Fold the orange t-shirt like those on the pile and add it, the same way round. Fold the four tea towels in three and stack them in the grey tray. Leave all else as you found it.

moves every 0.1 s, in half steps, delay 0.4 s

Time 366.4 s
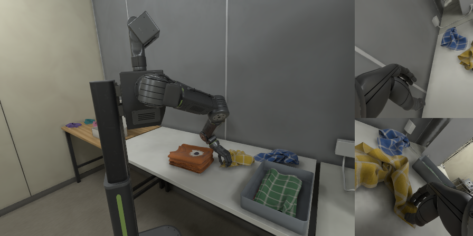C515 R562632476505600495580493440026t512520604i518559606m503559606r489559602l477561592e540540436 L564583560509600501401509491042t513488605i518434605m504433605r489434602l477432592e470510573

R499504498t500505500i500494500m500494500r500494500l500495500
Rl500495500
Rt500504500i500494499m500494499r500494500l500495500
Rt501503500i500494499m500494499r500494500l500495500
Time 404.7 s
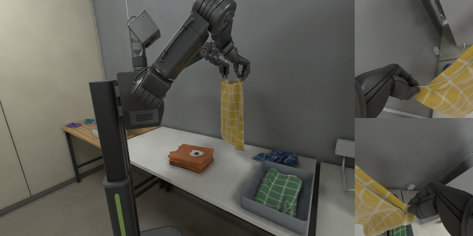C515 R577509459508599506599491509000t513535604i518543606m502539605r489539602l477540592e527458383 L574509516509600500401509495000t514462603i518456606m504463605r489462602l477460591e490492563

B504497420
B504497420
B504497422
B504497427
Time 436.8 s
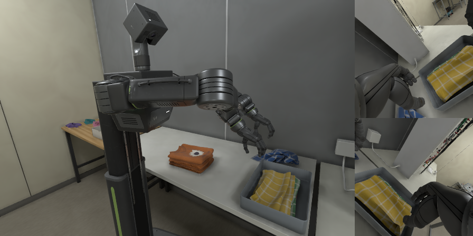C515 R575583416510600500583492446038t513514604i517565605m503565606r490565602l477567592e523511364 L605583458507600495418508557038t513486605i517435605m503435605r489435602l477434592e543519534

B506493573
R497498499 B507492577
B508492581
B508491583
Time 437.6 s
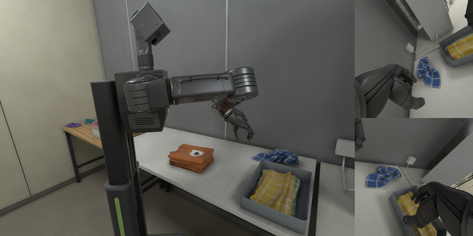C515 R578583457509600503598491481038t513514604i517565605m503565606r490565602l477567592e550511390 L590583508508600498403508522038t513486605i517435605m503435605r489435602l477434592e504519555

B508491585
B507491583
B507492580
B507493577
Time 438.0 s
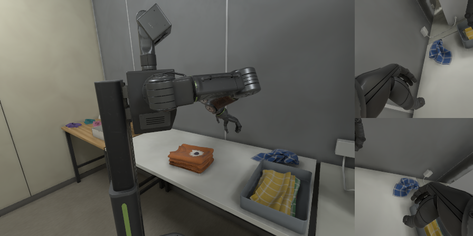C515 R570583487508600506599491509038t513514604i517565605m503565606r490565602l477567592e563511418 L567583540508600500401508494038t513486605i517435605m503435605r489435602l477434592e468519560

B507493573
B506493569
B505493564
B505494558
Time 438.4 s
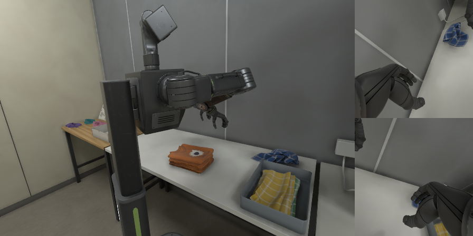C515 R557583510506600508594492533038t513514604i517565605m503565606r490565602l477567592e566511440 L542583559508600502405508470038t513486605i517435605m503435605r489435602l477434592e441519556

B505495551
B504495545
B503496538
B503497530
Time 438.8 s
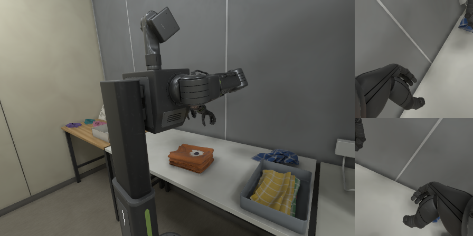C515 R542583526505600509586492551038t513514604i517565605m503565606r490565602l477567592e566511458 L517583571507600504413508452038t513486605i517435605m503435605r489435602l477434592e420519548

B502498522
B501498515
hold
hold
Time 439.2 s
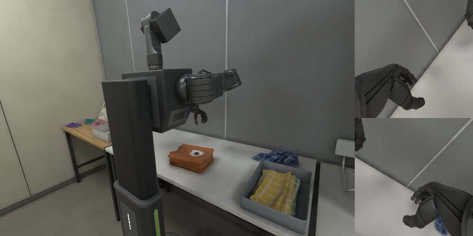C515 R533583533504600509579492560038t513514604i517565605m503565606r490565602l477567592e564511467 L503583576507600505419508442038t513486605i517435605m503435605r489435602l477434592e410519543

hold
hold
hold
R514500492500510500500t500501500i500499500m500499500r500497500l500498500e496488502
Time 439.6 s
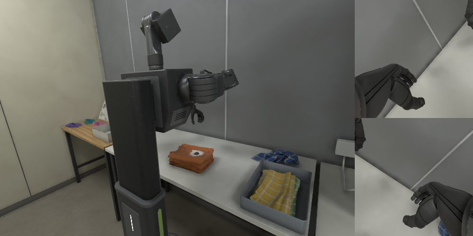C515 R528583536503600509576491564038t513514604i517565605m503565606r490565602l477567592e563511472 L496583577507600505422508439038t513486605i517435605m503435605r489435602l477434592e406519540

R530502484498520501500t500509499i500495499m500497499e496482502
R549502476498530501500t500502500i500497500m500497500r500498500e503474497
R561504471496532502500t500509498i500495499m500497499l500499500e509472491
R570504465496534502500t500498500i500501500m500499500e512464488
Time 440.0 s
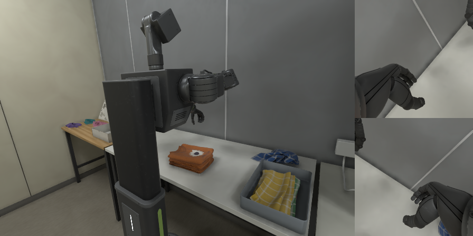C515 R529583536503600509577492564038t513514604i517565605m503565606r490565602l477567592e563511471 L496583577507600505421508439038t513486605i517435605m503435605r489435602l477434592e406519540

R580506462496534502500i500501500e511456486
R587506459496534502500m500501500e514456483
R591506457496534502500e522470479
R595506453496534502500e535486471
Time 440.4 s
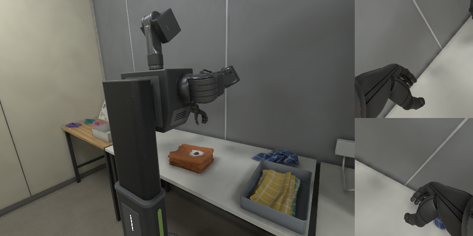C515 R536584533504600508585493552028t513521604i517560605m503561605r490563602l477565592e563507471 L496583577507600505421508439038t513486605i517435605m503435605r489435602l477434592e406519540

R597508452498534501500e544498465
R599510452498534501500e544506465
R597512452496532500500e541506464
R593512454496532500500e537506466
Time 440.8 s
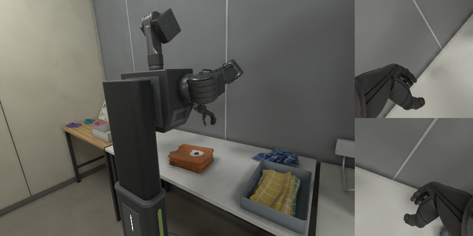C515 R552585526504600505594495533032t513517604i517562605m503562605r490563602l477565592e568500467 L496583577507600505421508439038t513486605i517435605m503435605r489435602l477434592e406519540

R589512454496532500500
R582512457496534502500e526508475
R575512458498534501500e516496482
R569514458498532501500e511496486
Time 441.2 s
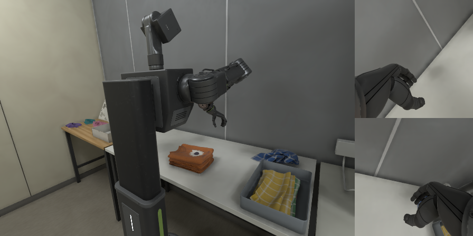C515 R566587520504600503598496517032t513517604i517562605m503562605r490563602l477565592e573500462 L497583577506600505421508439038t513486605i517435605m503435605r489435602l477434592e406519540

R564516461500532500500e510502489
R562520462500530500500
R562524462501530502500
R562530462501530502500
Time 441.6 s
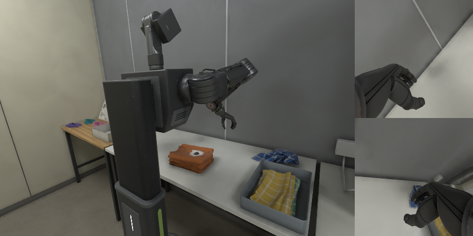C515 R579589513503600500600497499032t513517604i517562605m503562605r490563602l477565592e578501458 L497583577506600505421508439038t513486605i517435605m503435605r489435602l477434592e406519540

R561534460501530502500
R559536461500530500500
R559536461500530500500
R557536461500530500500e510530489
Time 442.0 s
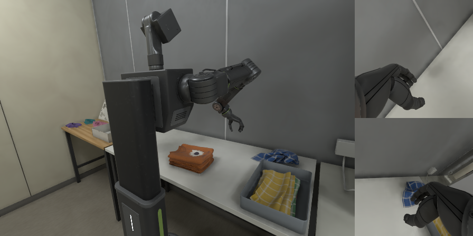C515 R590593507502600500598498480032t513517604i517562605m503562605r490563602l477565592e582503454 L496583577507600505421508439038t513486605i517435605m503435605r489435602l477434592e406519540

R555538462501530502500
R553538466503530501500
R549538467503530501500
R545536469500530500500
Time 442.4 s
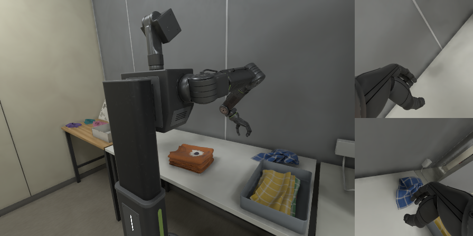C515 R600599501502600499593498464032t513517604i517562605m503562605r490563602l477565592e584508451 L496583577507600505421508439038t513486605i517435605m503435605r489435602l477434592e406519540

R542534471500530500500
R538530472500530500500
R533526476503528501500
R528522479501528502500
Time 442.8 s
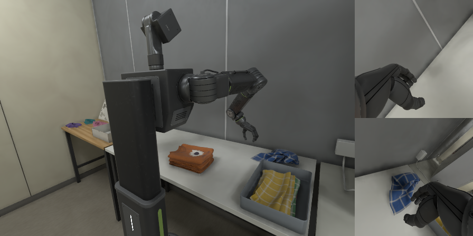C515 R608605496501600500586499449032t513517604i517562605m503562605r490563602l477565592e586514450 L497583577506600505421508439038t513486605i517435605m503435605r489435602l477434592e406519540

R522518481501528502500
R514512487500520500500
hold
hold
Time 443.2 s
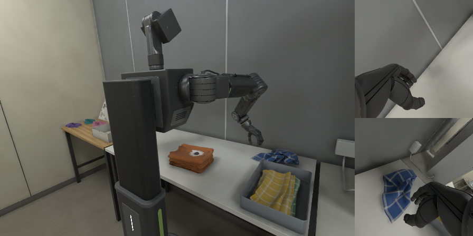C515 R613610493500600500577500437032t513517604i517562605m503562605r490563602l477565592e586518449 L497583577506600505421508439038t513486605i517435605m503435605r489435602l477434592e406519540

hold
hold
R501504497500502500500r500497500l500497500
R502512499499502498500t500507499i500497500m500499500
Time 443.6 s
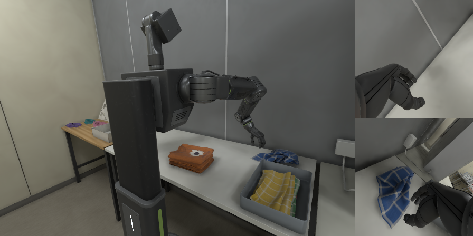C515 R615612491500600500570500429032t513517604i517562605m503562605r490563602l477565592e585522449 L497583577506600505421508439038t513486605i517435605m503435605r489435602l477434592e406519540

R502522499499504498500t500501500i500499500r500498500l500499500
R502528499t500505500i500497500r500499500l500499500
R504532500499504498500t501514496i500492498m500496499
R504536500497502497500t500500501i500499500m500500501
R504538500497502497500t500508498i500495499m500497499
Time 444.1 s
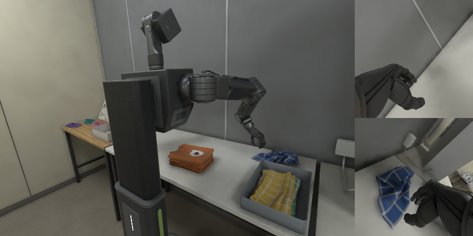C515 R616613491500600499569499428028t513521604i517560605m503562605r490560602l477562592e585524450 L497583577506600505421508439038t513486605i517435605m503435605r489435602l477434592e406519540

R503538501498502496500t499492502i500504501m500500501
R504536500498504496500
R503532501
R502528499
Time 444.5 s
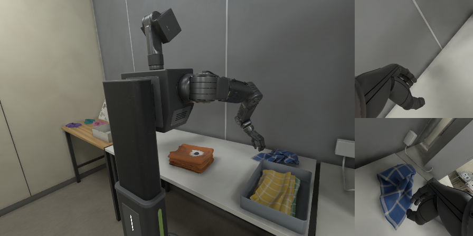C515 R617619492501600498568497427020t513526603i517556604m503560605r490560602l477562592e581530452 L497583577506600505421508439038t513486605i517435605m503435605r489435602l477434592e406519540

R499522498499502498500
R500514496t500499500
R500506496499502498500
hold
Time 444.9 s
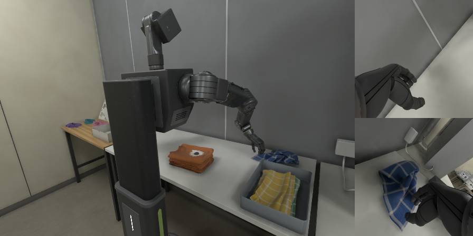C515 R617625492503600497567496426026t512521604i517559605m503560606r490560602l477562592e577537455 L497583577506600505421508439038t513486605i517435605m503435605r489435602l477434592e406519540

hold
hold
hold
R499504498
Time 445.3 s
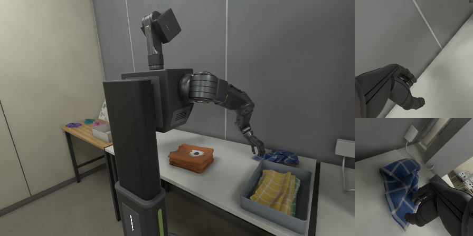C515 R617627492503600496566495425027t512520604i517559605m503560606r490560602l477562592e576539455 L496583577506600505421508439038t513486605i517435605m503435605r489435602l477434592e406519540

R499508498
R499516498
R499518498
R497522499
R497522497
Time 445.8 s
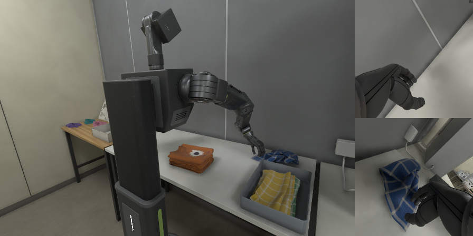C515 R617627492504600496566495425027t512520604i517559605m503560606r490560602l477562592e575540456 L496583577506600505421508439038t513486605i517435605m503435605r489435602l477434592e406519540

R498520496
R498516496
hold
hold
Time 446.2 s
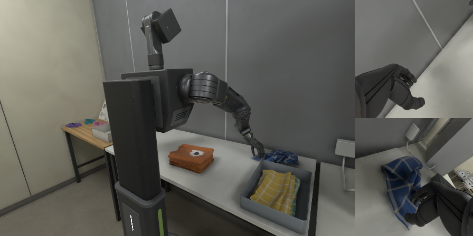C515 R617630493503600496566495425027t512520604i517559605m503560606r490560602l477562592e572544457 L496583577506600505421508439038t513486605i517435605m503435605r489435602l477434592e406519540

hold
hold
Rt501498501
hold
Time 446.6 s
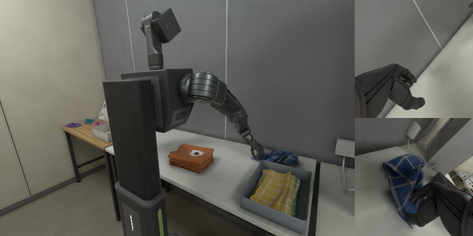C515 R617633493504600496566495425026t512520604i517559605m503560606r490560602l477562592e567548458 L496583577507600505421508439038t513486605i517435605m503435605r489435602l477434592e406519540

Rt501503501i500496501m500494500r500495500l500495500
Rt501504500i500496500
R499504494t501504500i500495500m500494500r500495500l500495500
Rt501505500i500493500m500494500r500495500l500494500
Ri500495500m500494500r500495500l500494500
Rt501504500i500494500m500494500r500495500l500494500
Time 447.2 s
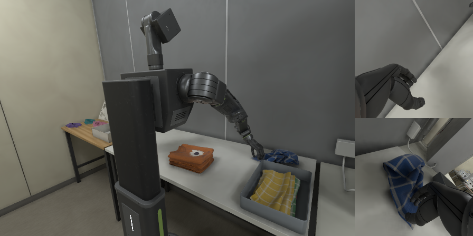C515 R617633493503600497566495425022t512522605i517557606m503555606r490556602l477558592e567548458 L496583577507600505421508439038t513486605i517435605m503435605r489435602l477434592e406519540

Rt501504500i500494500m500494500r500495500l500494500
Rt500504500i500494500m500494500r500495500l500494500
Rt500505500i500493499m500494499r500494500l500494500
Rt500506500i500493499m500493499r500494500l501494500
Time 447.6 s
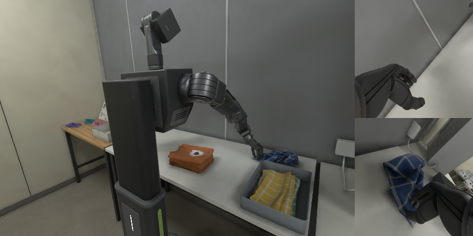C515 R617633493503600497566495425012t512526604i517551606m503549606r490551602l477552592e566549458 L496583577507600505421508439038t513486605i517435605m503435605r489435602l477434592e406519540

Rt500501500i500494499m500493499r500494500l501494500
Rr500494500
Rt501512496i499495498m501497498
Rt503523491i499491496m501495497
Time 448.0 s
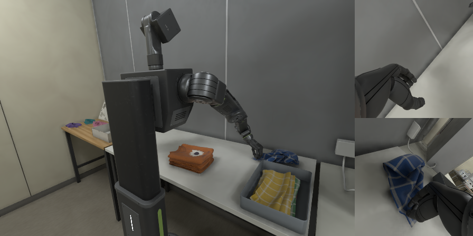C515 R618633493503600497566495425000t512530605i518542605m503542606r489544603l476544592e566549458 L496583577507600505421508439038t513486605i517435605m503435605r489435602l477434592e406519540

Rt504531484i499487493m501493495
Rt505528486
R496500495m500494497
hold
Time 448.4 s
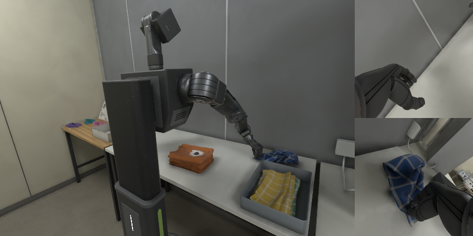C515 R618633493503600496566495425000t512532604i517539604m503538605r489538603l477540592e566549458 L496583577507600505421508439038t513486605i517435605m503435605r489435602l477434592e406519540

R495502498i498484492
R495502498
R494502501i498484492
R491502500
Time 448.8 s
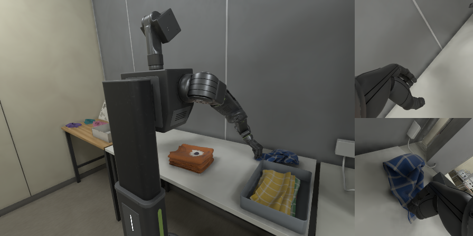C515 R617633493504600496566495425000t513538603i517541605m506538604r489538603l477540592e566549458 L496583577507600505421508439038t513486605i517435605m503435605r489435602l477434592e406519540

R491502500
R493502499
R493502499
R493502499
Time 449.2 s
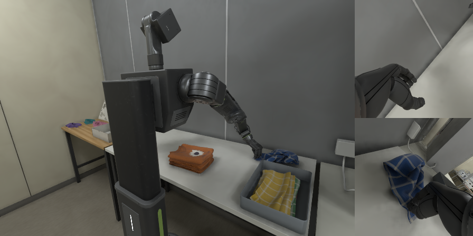C515 R617633494504600496566495425000t513538603i519541605m506538604r489538603l477540592e565550459 L496583577507600505421508439038t513486605i517435605m503435605r489435602l477434592e406519540

R493502499
hold
hold
hold
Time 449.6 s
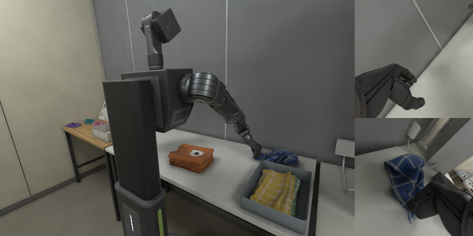C515 R616633494504600496566495425000t513538603i518540605m506538604r489538603l477540592e564550459 L496583577507600505421508439038t513486605i517435605m503435605r489435602l477434592e406519540

hold
hold
R498496496500498500500
R497488497
R498478496500496500500
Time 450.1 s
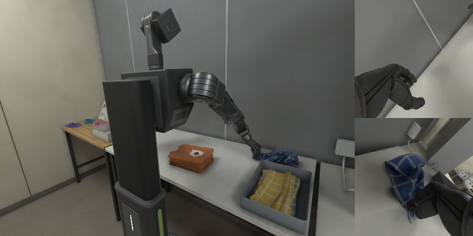C515 R616633495504600496566495425000t513538603i518540605m506538604r489538603l477540592e563551460 L496583577507600505421508439038t513486605i517435605m503435605r489435602l477434592e406519540

R498470495
R498464495500496500500
R496462495e538462481
R497462497501496502500
R498464496t502517492i498490495m498498497r500504500l500504500
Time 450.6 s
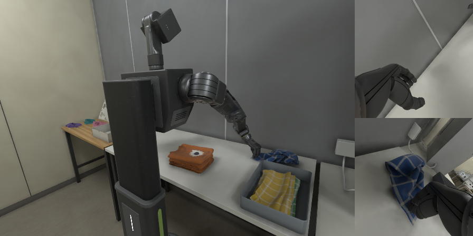C515 R616631495504600496567494426000t513538603i518540605m506538605r489538603l477540592e569545458 L497583577506600505421508439038t513486605i517435605m503435605r489435602l477434592e406519540

R499470498501496502500t501507496i499495498m497501499
R498476496500496500500t500498500i499500500m497504501
R498484496t500497500i500499500r500502500
hold
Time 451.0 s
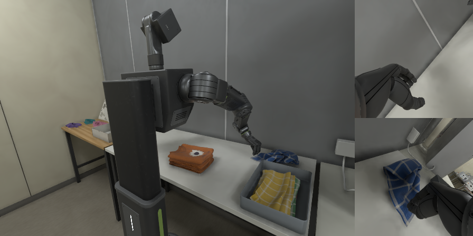C515 R615626495504600496568495427000t513538603i518541605m506538605r489538603l477540592e576539455 L496583577507600505421508439038t513486605i517435605m503435605r489435602l477434592e406519540

Ri500499500
Ri500499500
hold
Rm500499500
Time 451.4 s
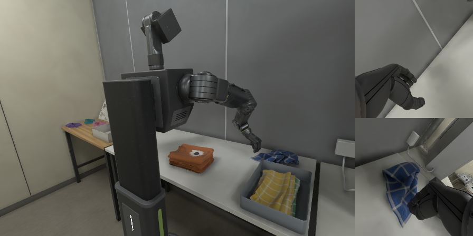C515 R615622495504600496570495429000t512537602i518543606m503541605r490542602l477543592e578536454 L497583577506600505421508439038t513486605i517435605m503435605r489435602l477434592e406519540

R501500497t501498500i500501500m500501500r500502500l499502500
R502502495t500489501i500510502m500510501r499511501l498511501
R504504494501502497500t500479502i501521502m499521502r500520501l499519501
R505506491t500479501i501522500m500521500r500522500l501521499
R505508491503502497500i499517499m501515499r501514499
R507510490503502497500t501493500i499508499l501507499
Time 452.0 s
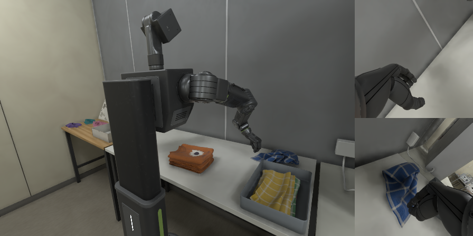C515 R615622495504600496570495429000t511535602i519542605m502542605r490543602l477544592e578536454 L497583577506600505421508439038t513486605i517435605m503435605r489435602l477434592e406519540

R508512488i499503499
R508512488501502497500t501500501i499500499
R508512488501502497500
R507512490501502497500
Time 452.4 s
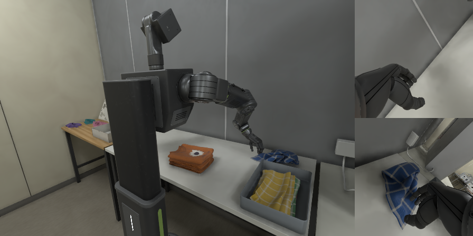C515 R616623494505600497569494428037t511514604i519564606m502563606r489565603l477565592e578537454 L496583577506600505421508439038t513486605i517435605m503435605r489435602l477434592e406519540

R507512490503502497500
R505512491503502497500
R504514494
R502514495
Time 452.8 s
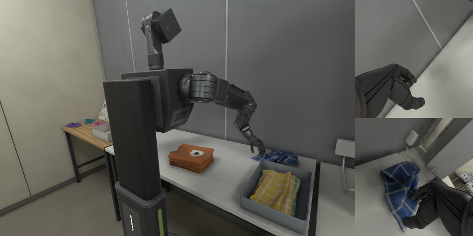C515 R618626493507600497568494427041t512512605i518566605m503566606r490566602l477568592e578539453 L496583577506600505421508439038t513486605i517435605m503435605r489435602l477434592e406519540

R500516496
R500518496
R500518496
R500518496
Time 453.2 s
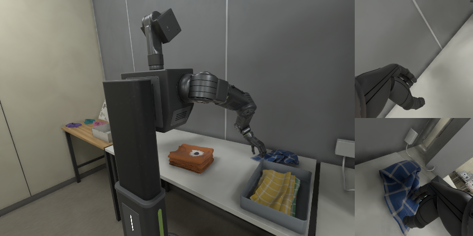C515 R619628492508600498567493426041t512513605i518566605m503566606r490566602l477568592e577540453 L496583577506600505421508439038t513486605i517435605m503435605r489435602l477434592e406519540

R500516496
R500512496
R500508496
hold
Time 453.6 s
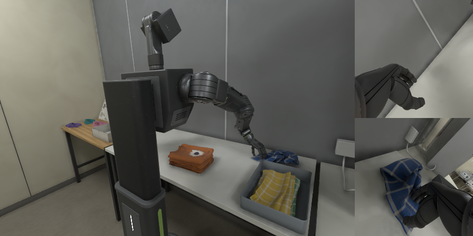C515 R619631492508600498567493426041t512513605i518566605m503566606r490566602l477568592e575543454 L496583577506600505421508439038t513486605i517435605m503435605r489435602l477434592e406519540

hold
Rt501500500
hold
hold
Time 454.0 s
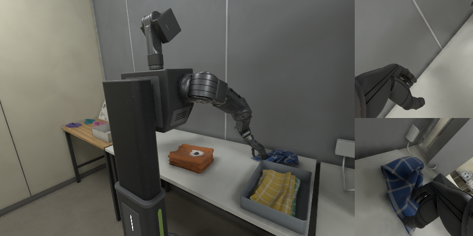C515 R619632492508600499567494426041t512513605i518566605m503566606r490566602l477568592e572546454 L496583577507600505421508439038t513486605i517435605m503435605r489435602l477434592e406519540

Rt501505500i500495500m500495500r500495500l500496500
hold
Ri500495500m500494500r500495500
Rt501505500i500495500m500494500r500495500l500496500
Ri500495500m500494500r500495500l500496500
Rt500504500i500495500m500494500r500494500l500496500
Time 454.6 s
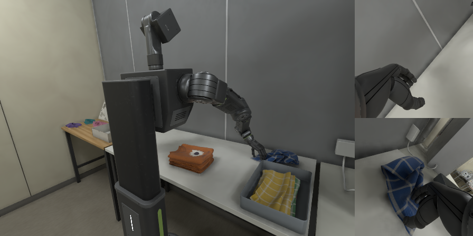C515 R619632492508600499567494426040t512513604i518565605m503565606r490565602l477567592e572546454 L496583577507600505421508439038t513486605i517435605m503435605r489435602l477434592e406519540

Rt500504500i500495500m500494500r500494500l500496500
Rt500505500i500495500m500494500r500494500l500495500
Rt500505500i500495500m500494500r500494500l500495500
Rt500505500i500495500m500494500r500494500l500494500
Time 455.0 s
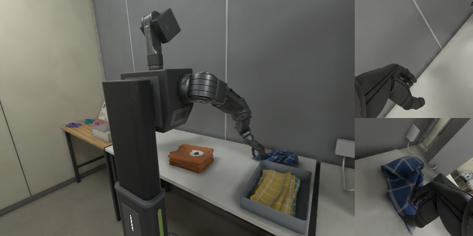C515 R619633492508600499567494426028t512516604i518558605m503557606r490558602l477561592e572546454 L496583577507600505421508439038t513486605i517435605m503435605r489435602l477434592e406519540

Rt500505500i500495500m500494500r500494500l500494500
Rt500505500i500495500m500494499r500494500l500494500
Rt500505500i500495500m500494499r500494500l500494500
Rt500505500i500494500m500494500r500494499l500494500
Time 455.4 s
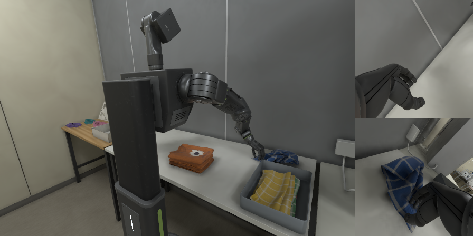C515 R619633492508600499567494426020t512519604i518553605m503550606r490551603l477556592e572546454 L496583577507600505421508439038t513486605i517435605m503435605r489435602l477434592e406519540

Rt500505500i500494499m500495500r500494499l500494500
Rt500505500i500493498l500494500
Rt500506500l500495499
Rt500506498i500498499m501498499
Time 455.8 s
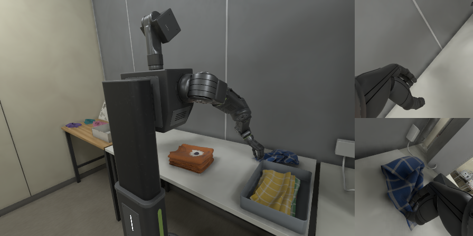C515 R619633492508600499567494426007t513525604i518546606m503542605r490543603l477548592e572546454 L496583577507600505421508439038t513486605i517435605m503435605r489435602l477434592e406519540

Rt502518494i499492497m501494497
Rt503528488i498486494m501491495
Rt504531486i497484493m501491495
R499504494t504531485
